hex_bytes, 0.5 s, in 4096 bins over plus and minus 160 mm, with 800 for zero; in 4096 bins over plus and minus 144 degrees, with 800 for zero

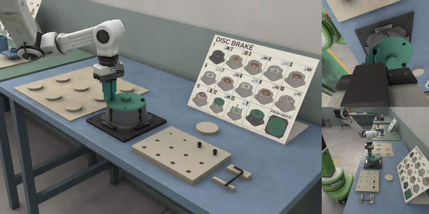R -164 545 1206, 0 100 0, 75 0 66, 11. Base. Camera 641, 1 43 90, 100 -3 0

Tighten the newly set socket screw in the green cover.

8077FF8047FF800A6EFFF800800800
